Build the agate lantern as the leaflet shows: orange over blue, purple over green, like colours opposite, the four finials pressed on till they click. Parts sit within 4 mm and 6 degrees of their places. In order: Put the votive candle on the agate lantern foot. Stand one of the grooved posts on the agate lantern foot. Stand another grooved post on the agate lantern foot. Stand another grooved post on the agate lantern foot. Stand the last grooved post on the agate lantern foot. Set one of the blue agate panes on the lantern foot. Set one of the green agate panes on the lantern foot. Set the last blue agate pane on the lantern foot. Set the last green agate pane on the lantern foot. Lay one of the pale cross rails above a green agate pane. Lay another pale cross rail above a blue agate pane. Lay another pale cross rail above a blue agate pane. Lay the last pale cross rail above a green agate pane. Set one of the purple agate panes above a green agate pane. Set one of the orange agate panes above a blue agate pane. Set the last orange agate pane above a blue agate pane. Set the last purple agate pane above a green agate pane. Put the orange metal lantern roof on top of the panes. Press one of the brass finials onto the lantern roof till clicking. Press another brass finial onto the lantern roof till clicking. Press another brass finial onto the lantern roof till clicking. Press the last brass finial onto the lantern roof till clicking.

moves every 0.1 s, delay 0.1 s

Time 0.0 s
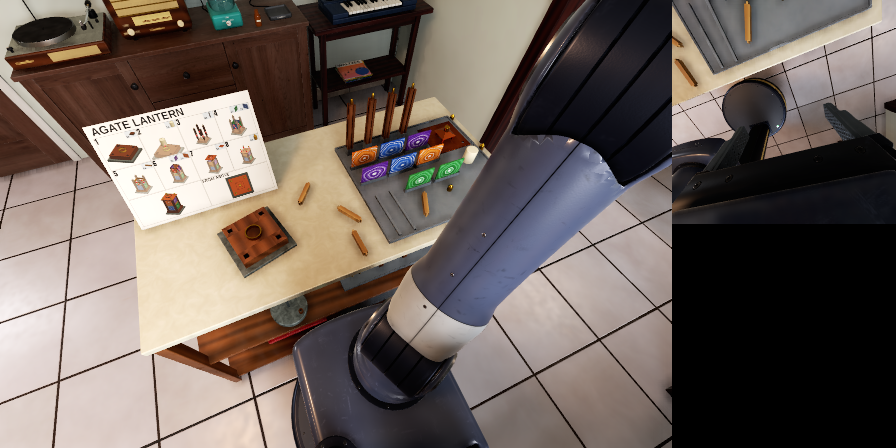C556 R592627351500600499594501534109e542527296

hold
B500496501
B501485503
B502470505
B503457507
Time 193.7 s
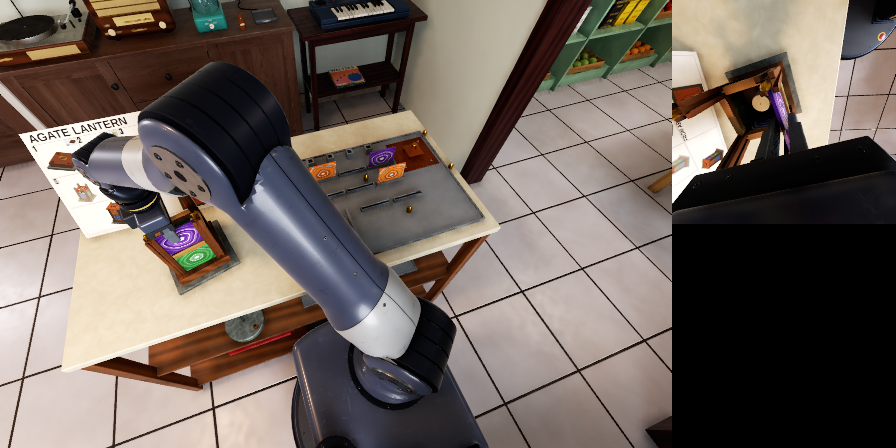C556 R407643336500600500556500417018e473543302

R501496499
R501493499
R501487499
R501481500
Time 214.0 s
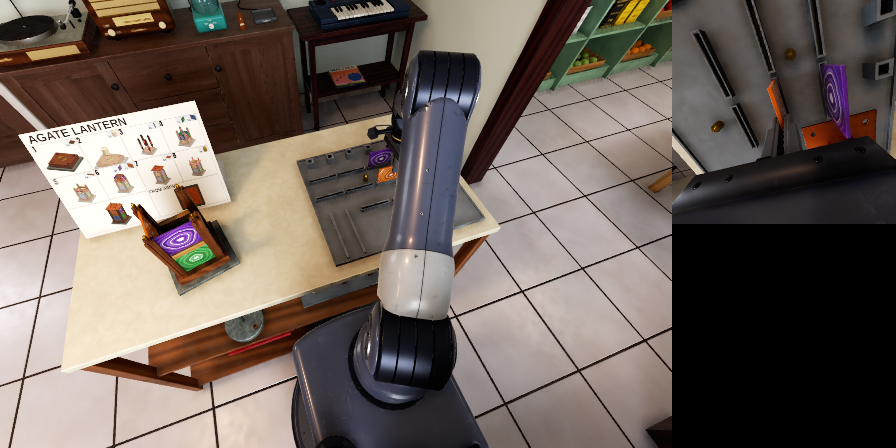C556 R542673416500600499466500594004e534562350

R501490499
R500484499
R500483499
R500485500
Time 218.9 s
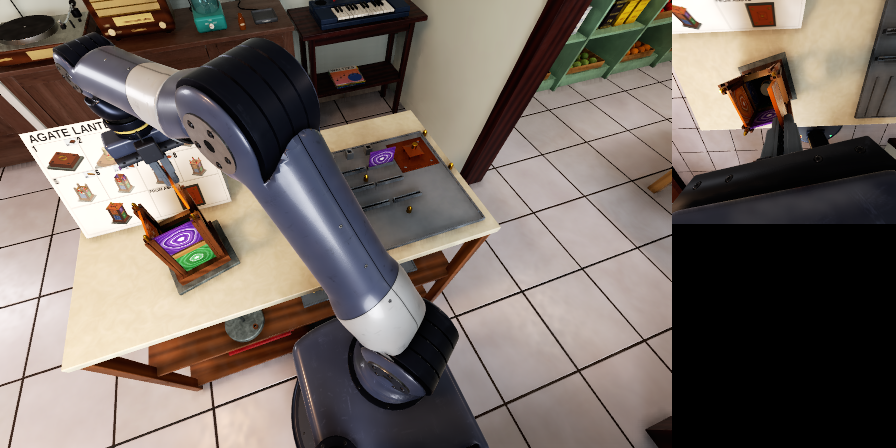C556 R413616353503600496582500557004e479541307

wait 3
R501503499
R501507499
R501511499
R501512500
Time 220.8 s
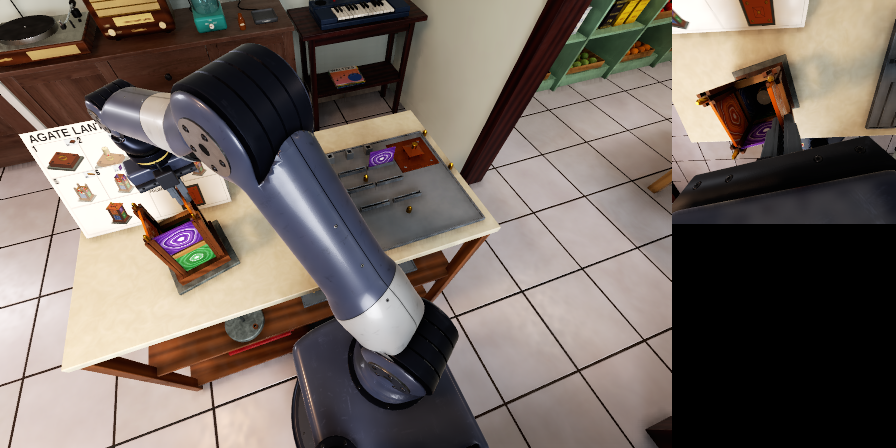C556 R413633353501600500583499556004e477542308

R501519500
R501512500
hold
hold
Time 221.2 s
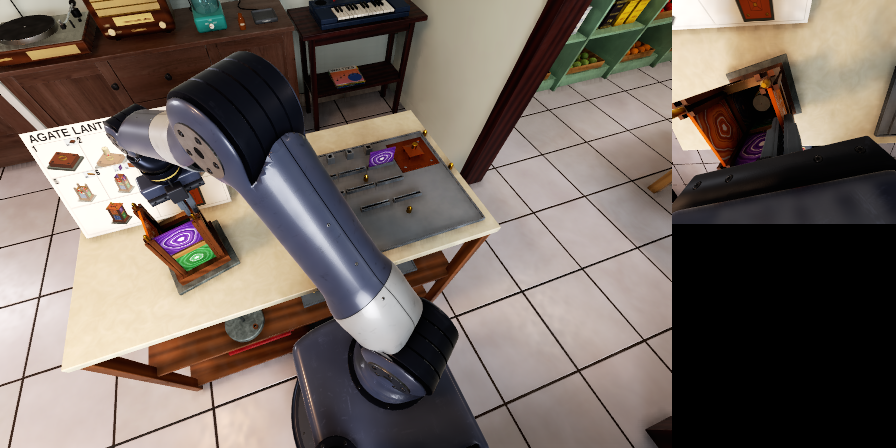C556 R413643353500600501583499556004e475544309

hold
R501501499500500500515
hold
hold
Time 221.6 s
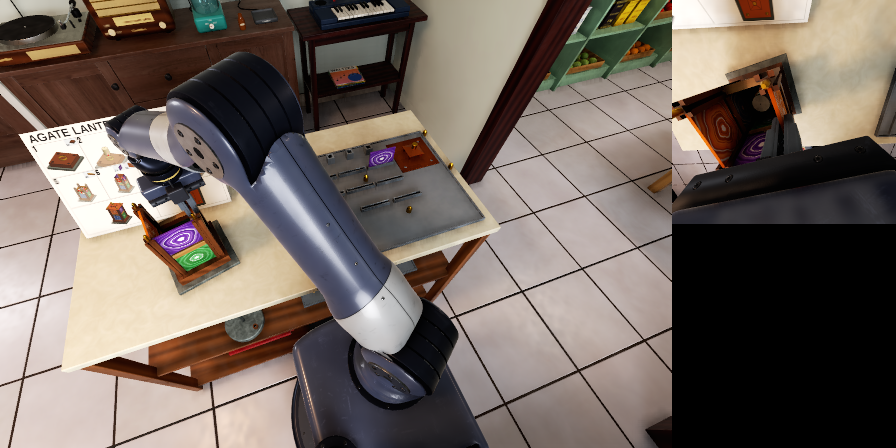C556 R413643353500600501583499556008e475545310

hold
R501498500
R501495500
R501490500
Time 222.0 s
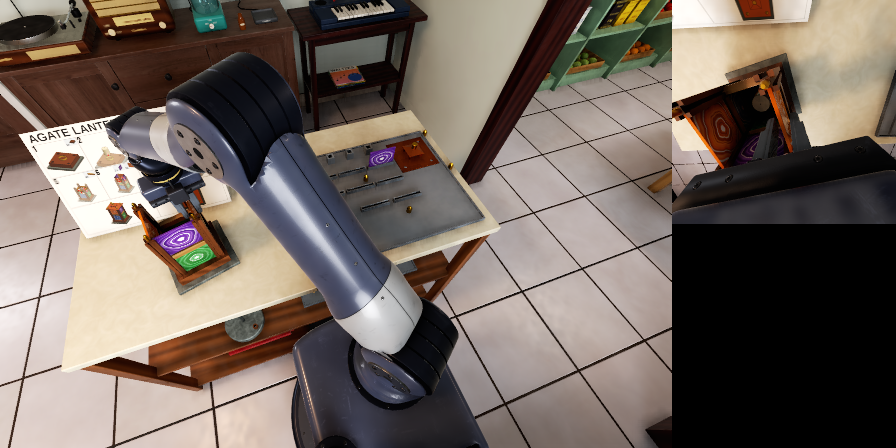C556 R413643353500600501583499556019e475545310

R501484500
R503480500
R512481506500497500500
R523485513500493500500
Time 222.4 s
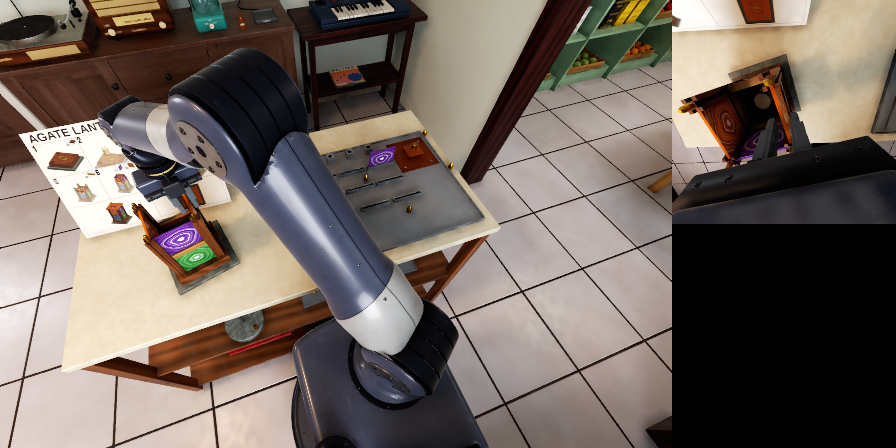C556 R413637353500600501583499556019e477543308

R535491522500489500500
R543498527500487500503
R549503530500486500500
R549506530500486500500
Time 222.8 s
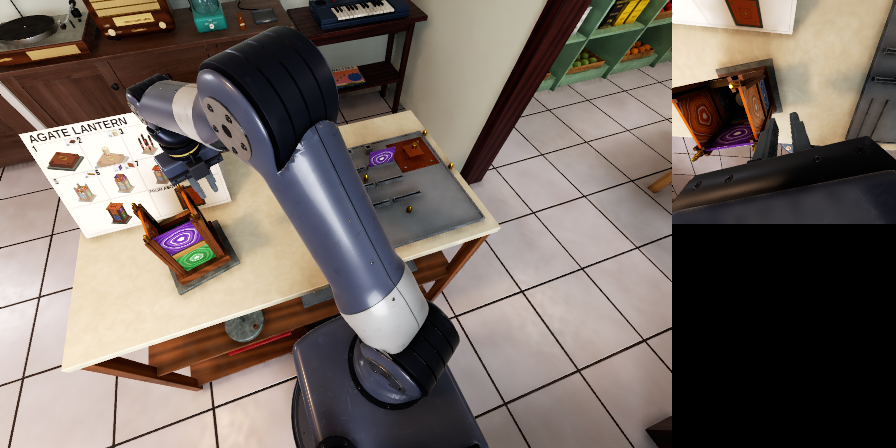C556 R427633362500600501574500568022e485539310

R548507531500486500500
R548509530500486499500
R548510530501486499500
R548510529501486500500
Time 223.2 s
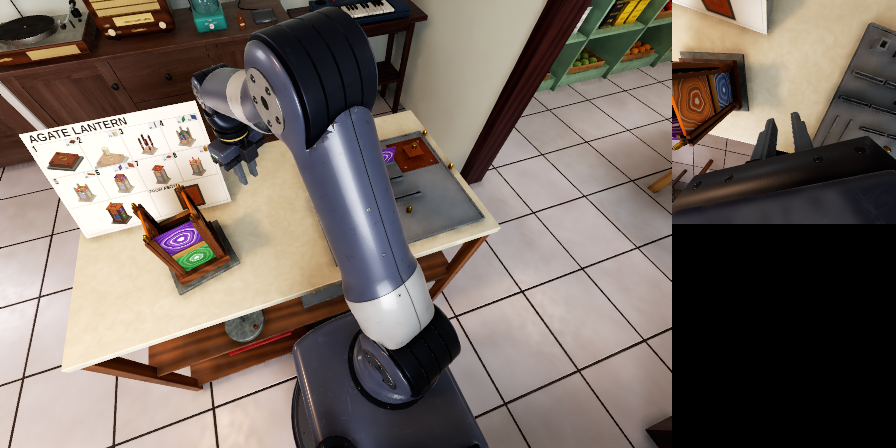C556 R447637375500600500558500582022e493538316

R548510530500486500500
R547510529500486499500
R547511529501486499500
R547511529501486500500
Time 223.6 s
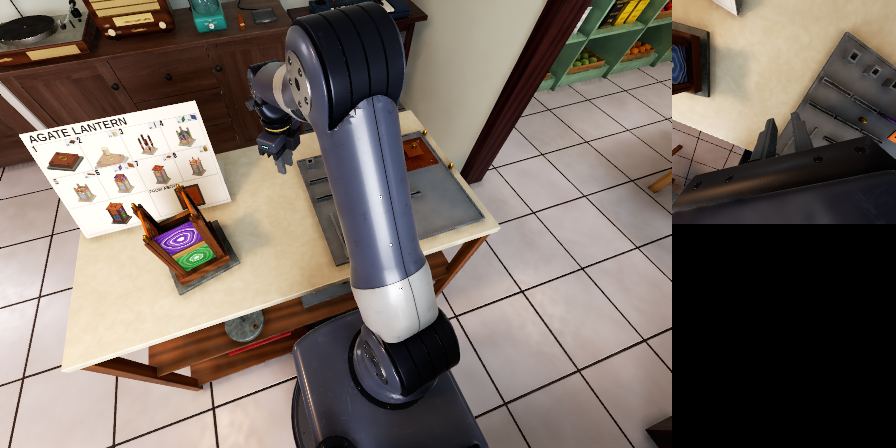C556 R467641388500600500539500592022e500539323

R547511530500486500500
R547511530500486499500
R546511529501486499500
R547512529501486500500
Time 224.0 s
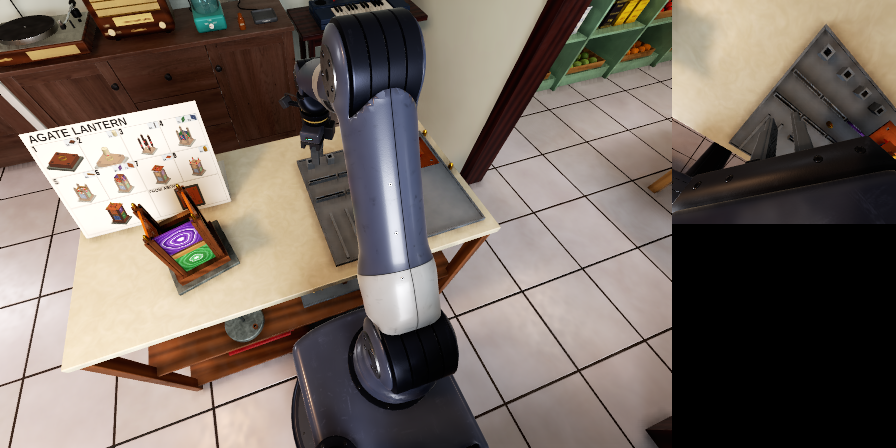C556 R487647401500600499519501598022e507544332

R548512529501486500500
R547512529501486499500
R546512529500486499500
R546512529500486499500
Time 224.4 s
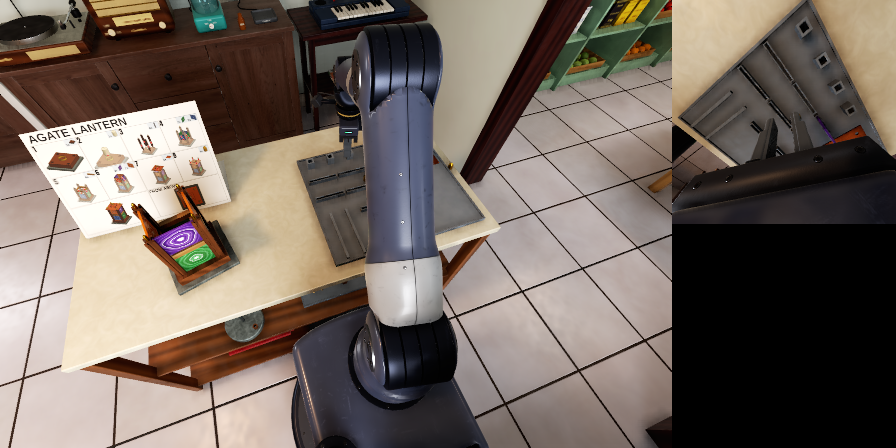C556 R507652414500600500498500600022e516551341

R547513529501486500500
R544513527501487500500
R539513524501488500500
R532511520501490499500
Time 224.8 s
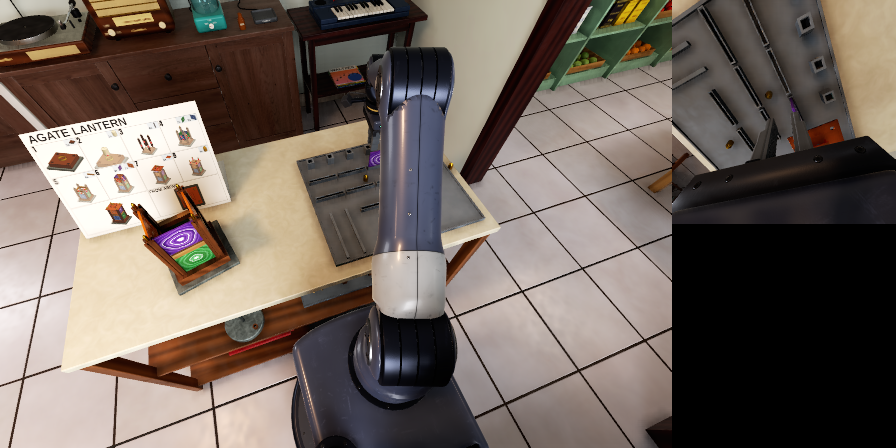C556 R526658427499600500477500597022e525562351

R522509513500494499500
R512506507500497500500
R505503503501498500500
hold
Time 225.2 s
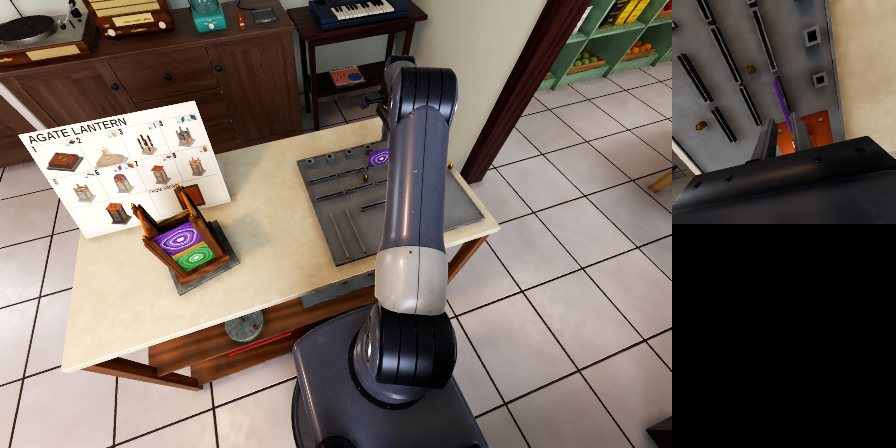C556 R536662433500600499467500594022e530571356

hold
hold
hold
R499500499
R498499499
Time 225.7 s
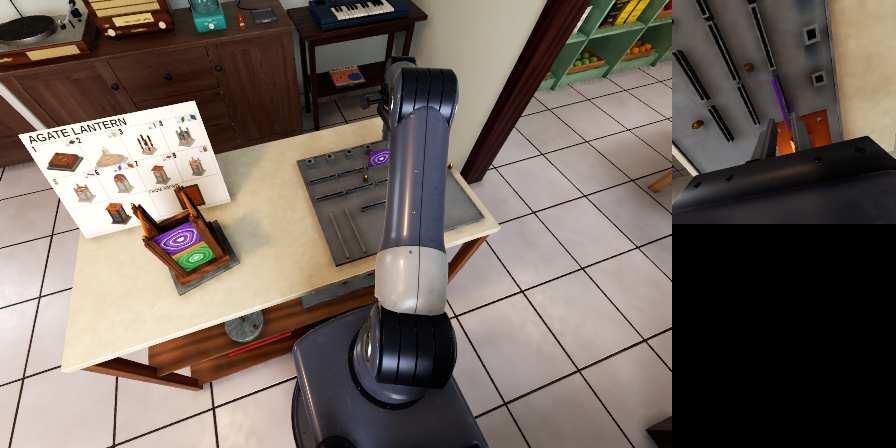C556 R537663434500600500466500594022e530571356

hold
R500499499
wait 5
R500505499
R499512499
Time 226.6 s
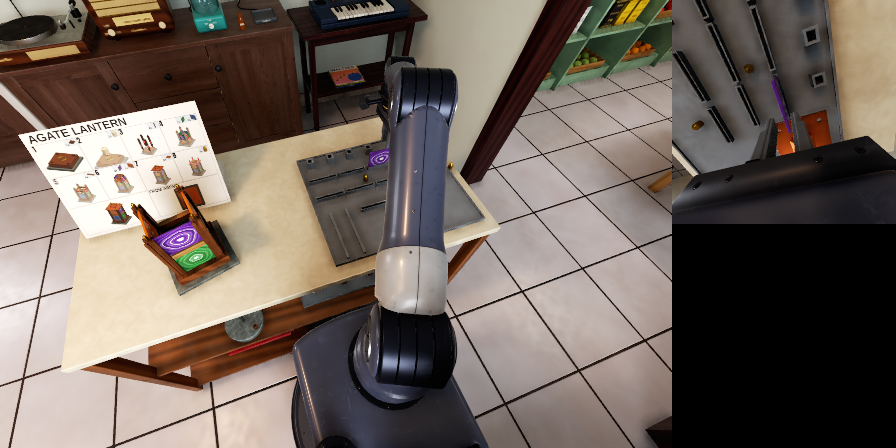C556 R536663434500600500466500594022e530571356

R499518499
R500518499
R500515499500500500500
R500510499
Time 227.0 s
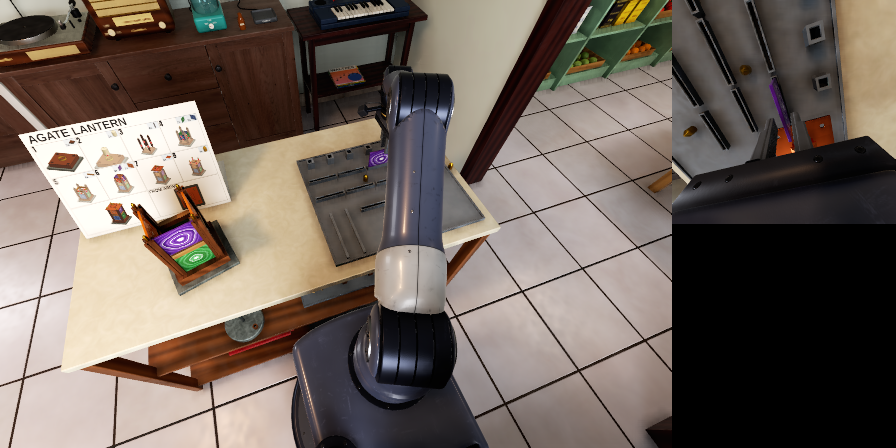C556 R536669434500600500466500594022e530574357

R500506499
R500503499
hold
hold
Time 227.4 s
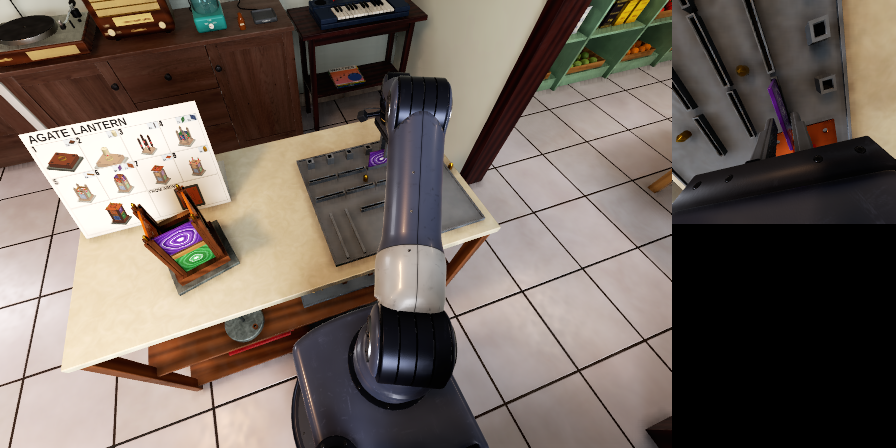C556 R536673434500600500466500594022e530576358

R500499499500500500478
hold
hold
hold
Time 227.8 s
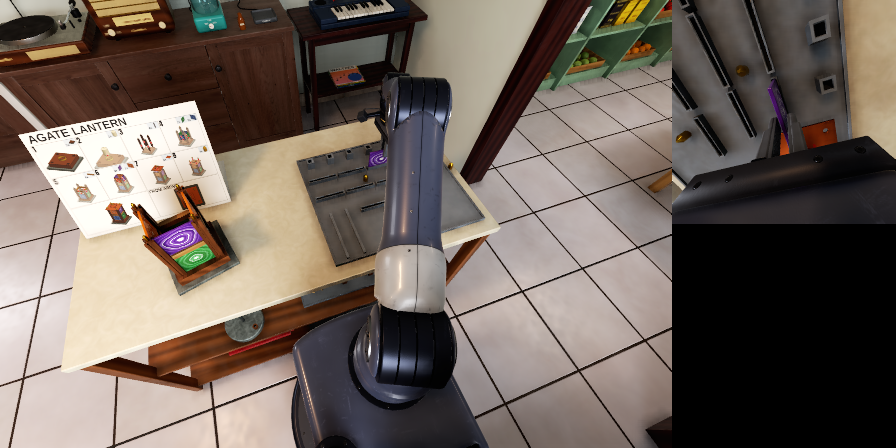C556 R536673434500600500466500594008e530576358

hold
hold
R500497499
R500491499
R501484499
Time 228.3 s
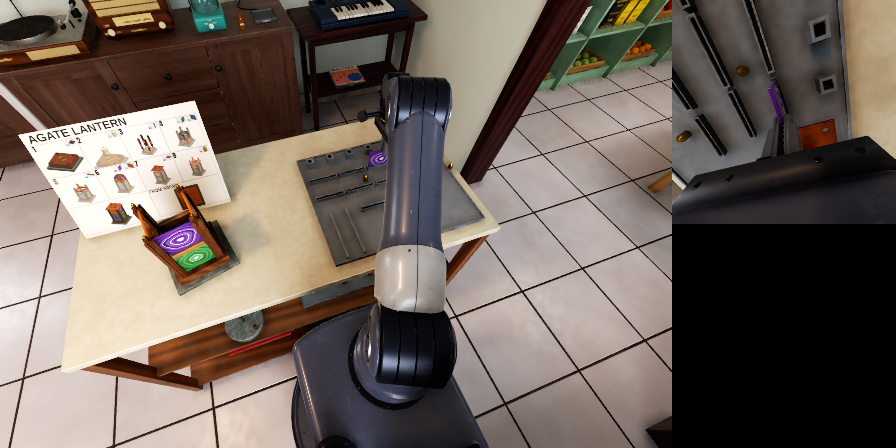C556 R536673434500600500466500594004e530576358

R501482500
R500485499
R500491499
R500496499
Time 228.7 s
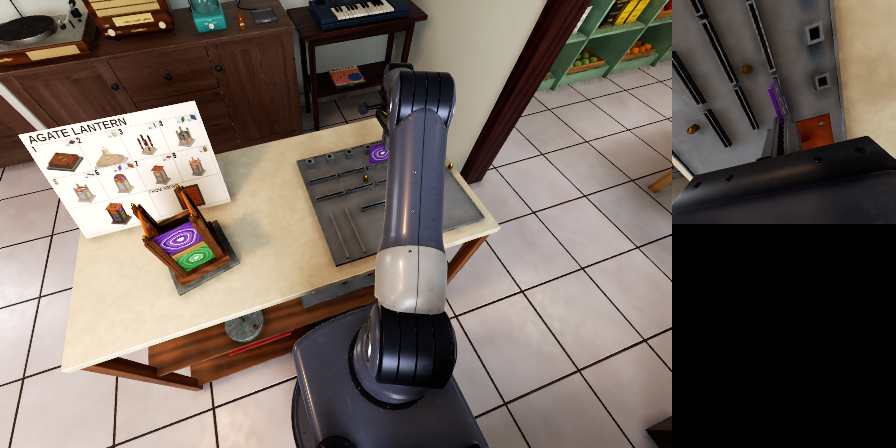C556 R536666434500600500466500594004e530573357

hold
hold
R498491498
R494482496
R483473491500499500500
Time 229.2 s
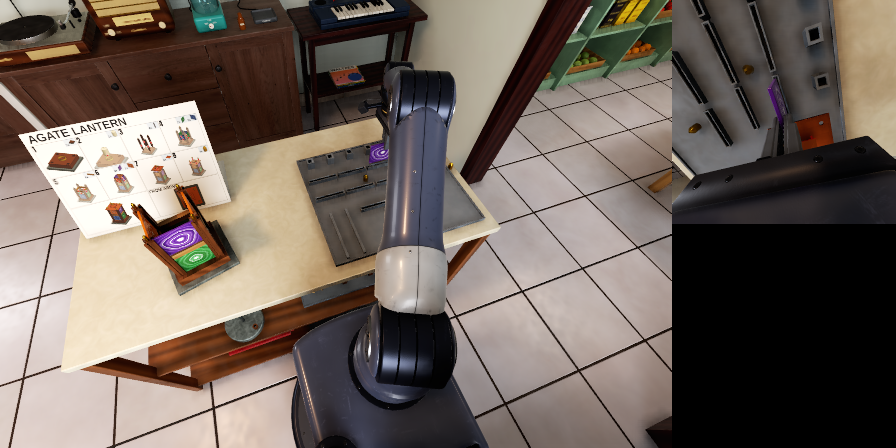C556 R536665433500600500467500594004e530572356

R472468485500498500500
R465467480500498500500
R461470477500498500500
R458473476500498500500
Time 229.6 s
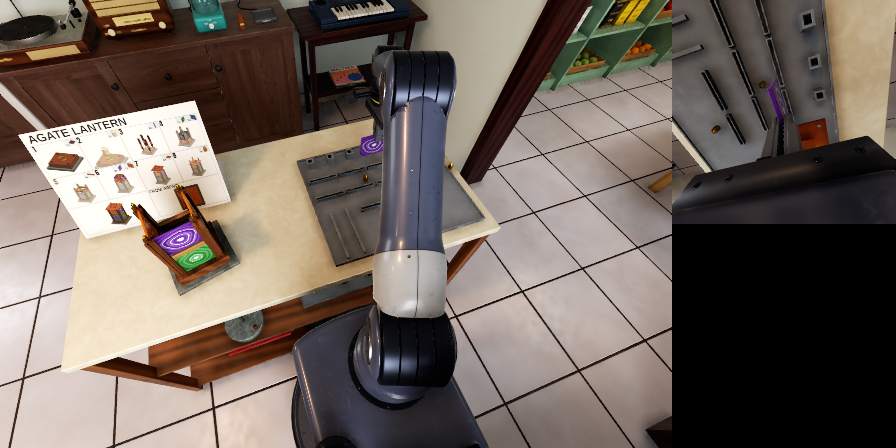C556 R525653428500600501465499594004e525561350

R457476477499498500500
R456478476499498500500
R456479475500497500500
R456480475500497500500
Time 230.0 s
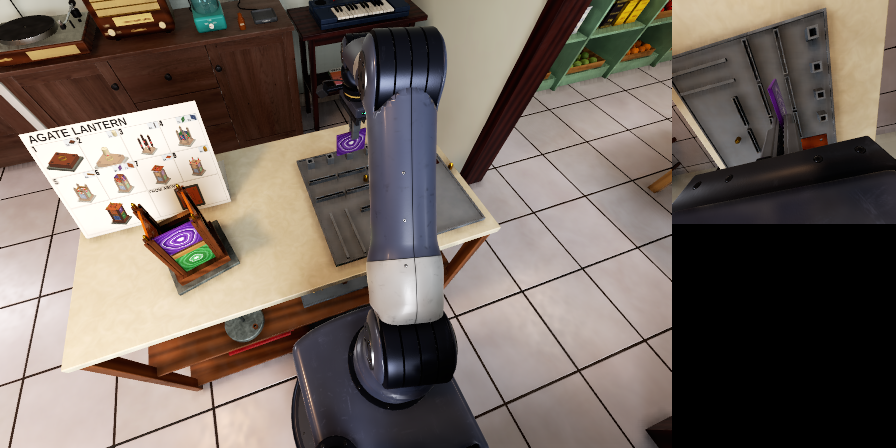C556 R507642418501600500462500592004e516550340

R455480475500498500500
R456482476500498500500
R455481476500497500500
R455482475500497500500
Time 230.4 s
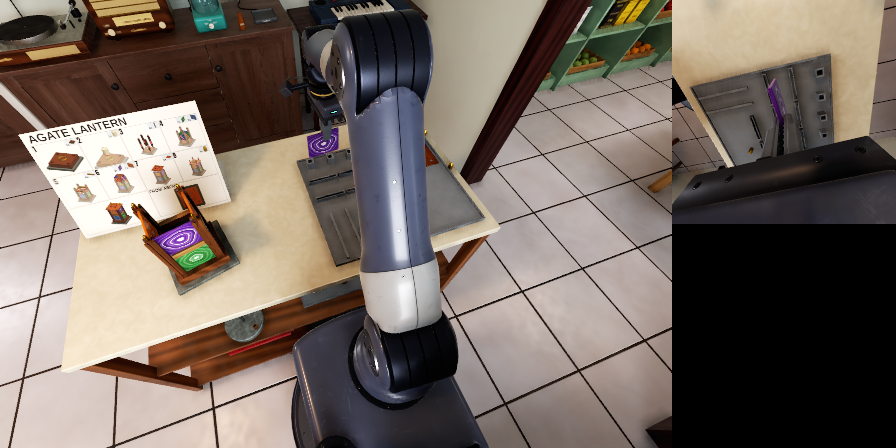C556 R487634408501600501458500591004e508543331

R456483475500498500500
R455483475500498500500
R455484476500497500500
R455483475500497500500
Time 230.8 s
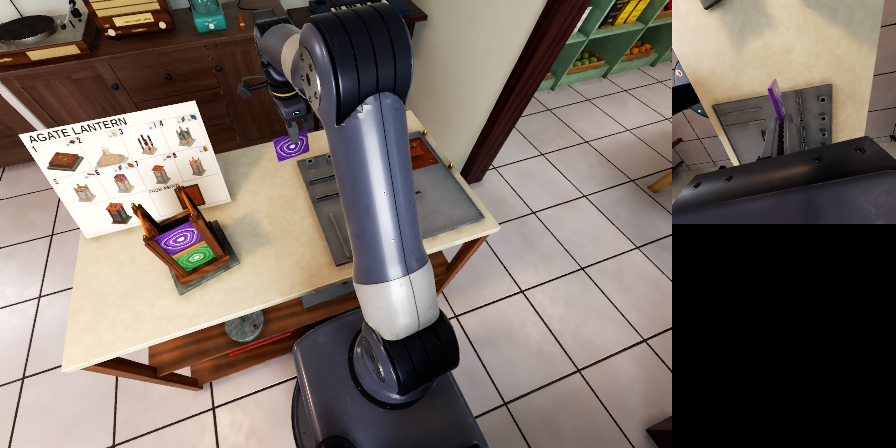C556 R468627397502600501455500589004e501540324

R455483475500498500500
R454483475500498500500
R455484475500498500500
R455485475500497500500
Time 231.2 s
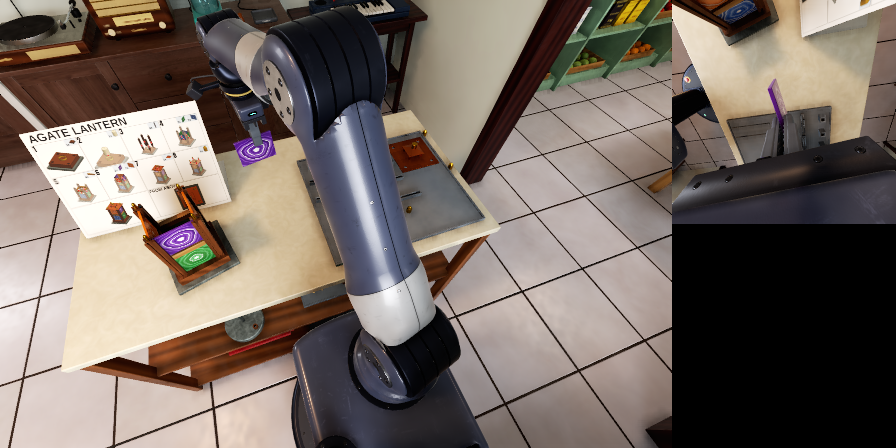C556 R448620387503600502452500588004e494539319

R456486476
R456486476500498500500
R455486475500497500500
R454489474500497500500
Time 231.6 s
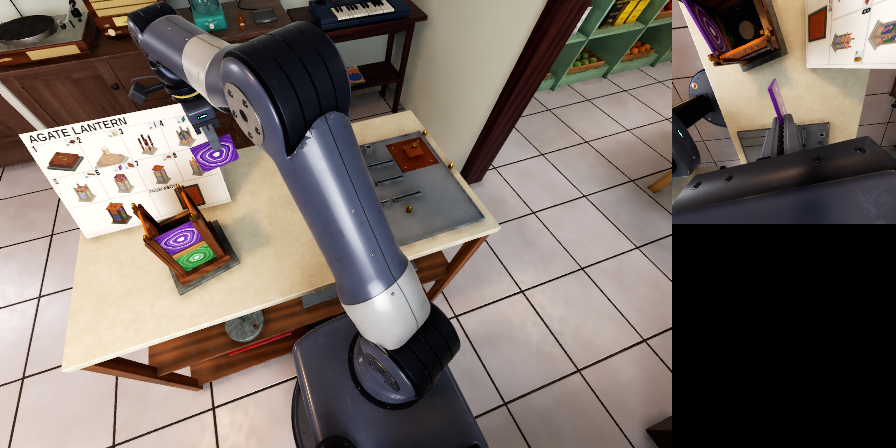C556 R428614376504600502449500586004e485541315

R454491475500498501500
R454494475500498501500
R457498476500497500500
R464506479
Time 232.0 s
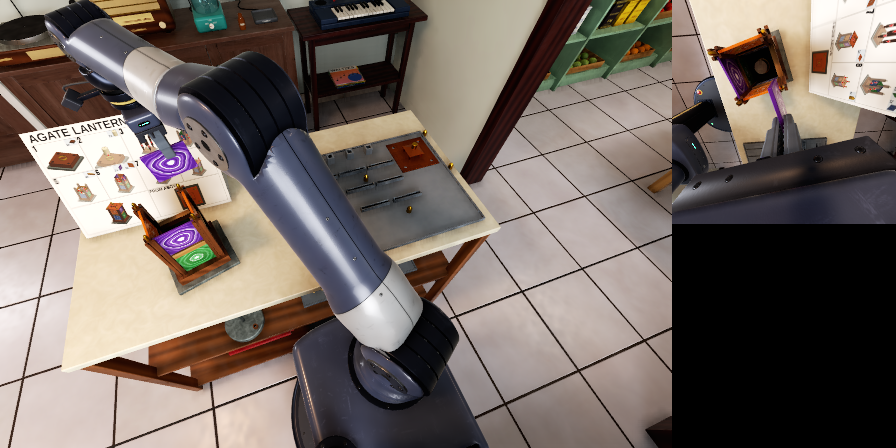C556 R408610365503600503446500584004e474547313

R475512485500499500500
R487513492
R496511497
hold
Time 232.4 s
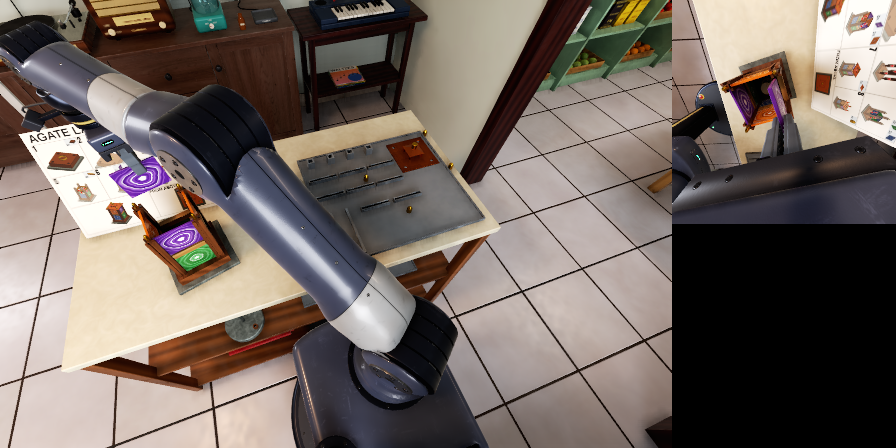C556 R396615359504600503444500583004e466554312

R502501500
hold
hold
hold
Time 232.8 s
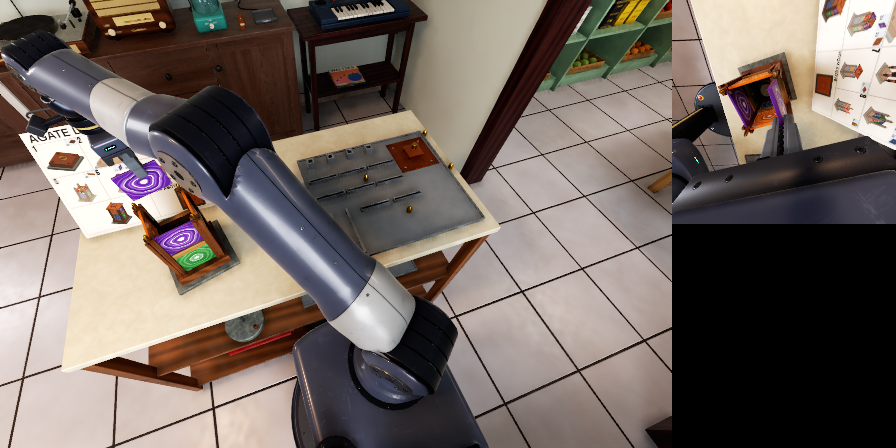C556 R396616359504600503444500583004e465554312

hold
hold
R503498500
hold
hold
R501499499
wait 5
R502502499
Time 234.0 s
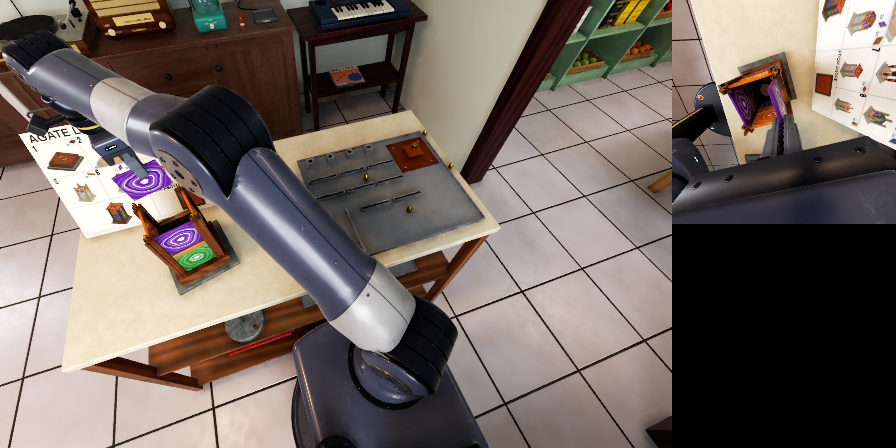C556 R396616359504600503444500583004e466554312

R502505499
R501509499
R501511500
R501510500
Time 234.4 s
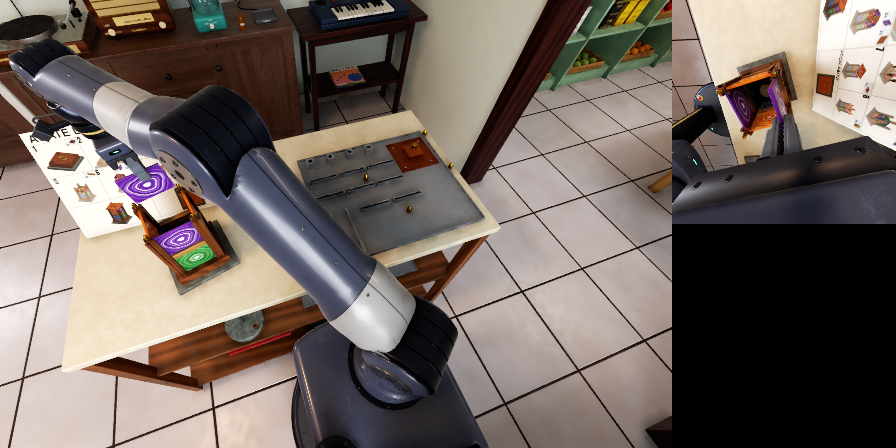C556 R396620359504600503444500583004e466554312

R502505499
R501502499
R500501499
R500501499
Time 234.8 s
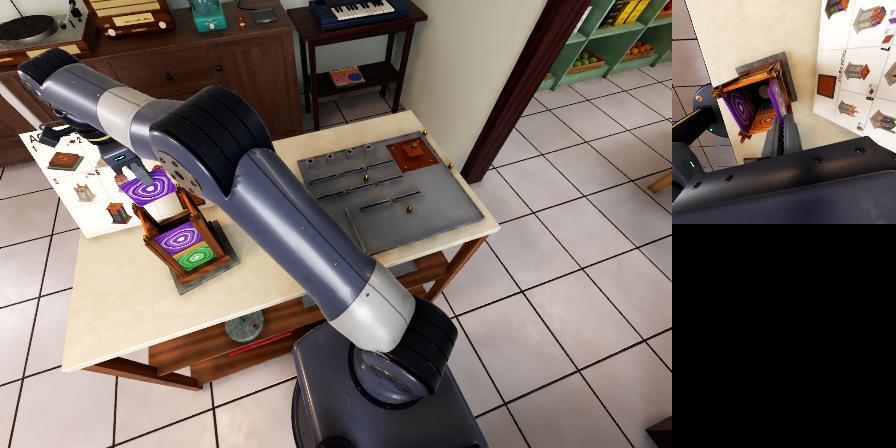C556 R396622359504600503444500583004e465554312

R501503499
R503508500499500502500
R503514501498500503500
R503521501498500503500
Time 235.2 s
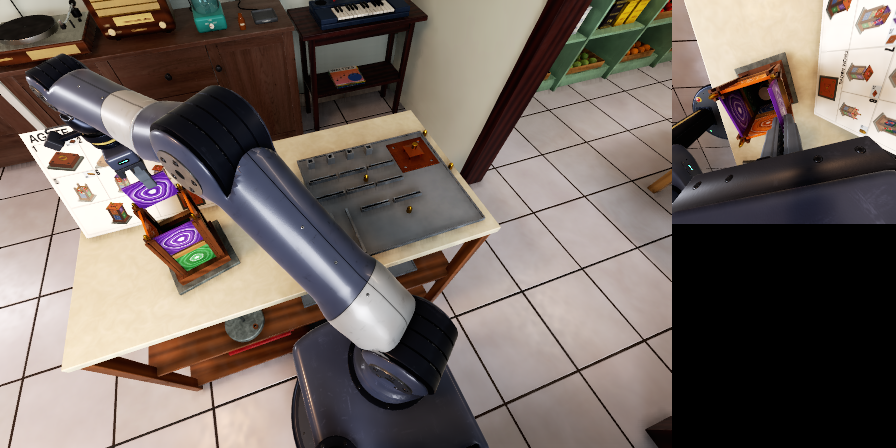C556 R396625359502600502444500583004e465554313

R502529500
R501530499
R501526499
R501519499
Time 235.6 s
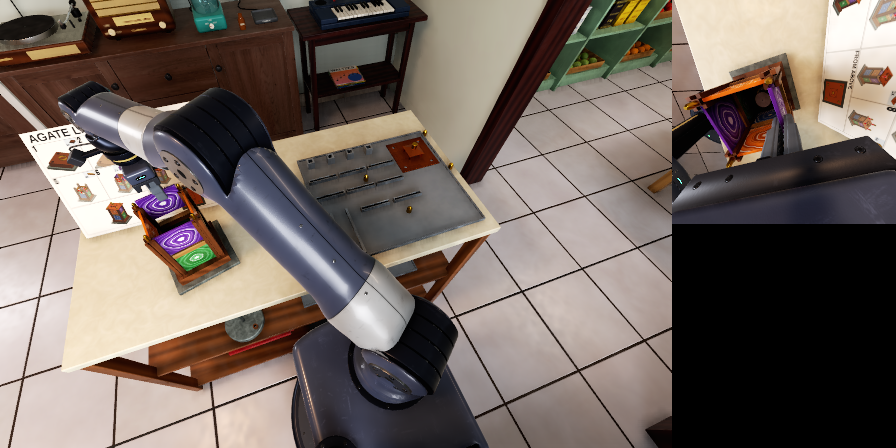C556 R396638359501600500444500583004e465556314

R501511500
R501505499
hold
hold
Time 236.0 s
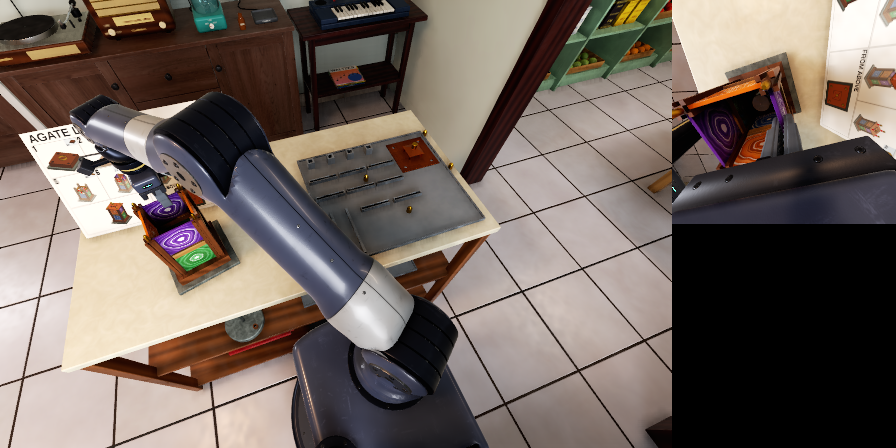C556 R396642359501600500444500583004e464558315

hold
R502499499500500500515
hold
R501499500
hold
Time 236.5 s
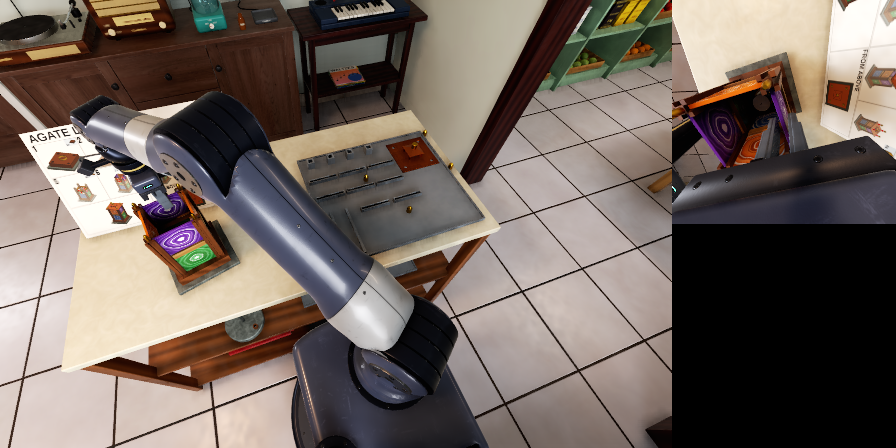C556 R396642359501600500444500583018e464557315

R501493500
R502481499
R504468501
R510458504500502501500
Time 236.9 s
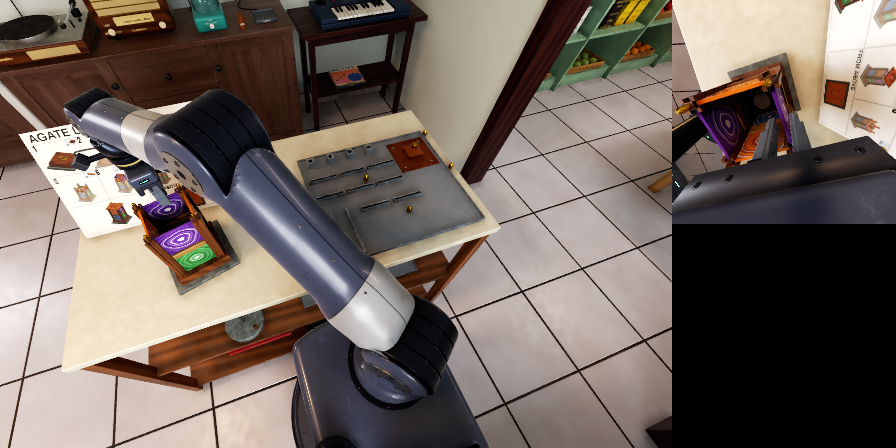C556 R397637359501600500444500583019e465556314

R520456509499506501519
R533463515499510501500
R543474521499513501500
R549485524499515501500
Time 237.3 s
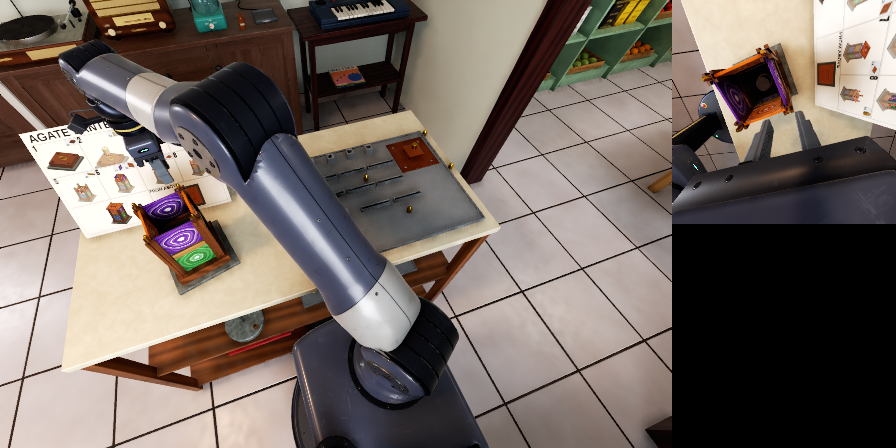C556 R407621364499600499453500588038e472549314

R550494525500516501500
R551500524500516501500
R551504524500515501500
R551507525500515501500
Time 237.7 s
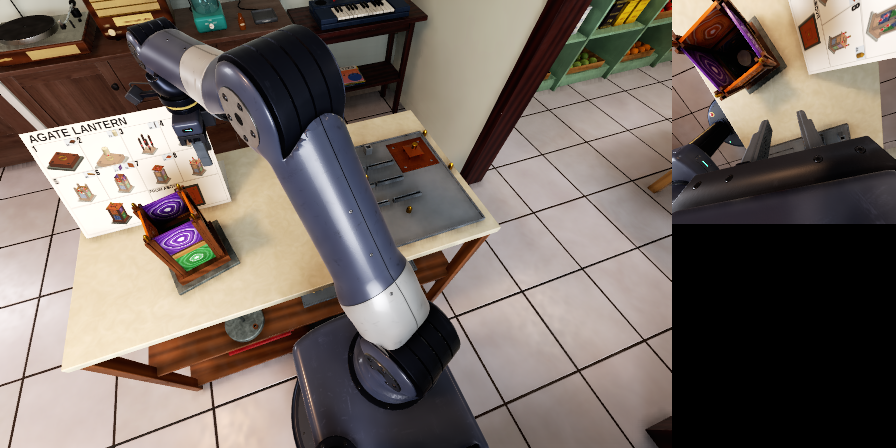C556 R428619375497600499475500597038e485541315

R550510525500515501500
R550512525500516501500
R550513525500516502500
R549513525500515502500
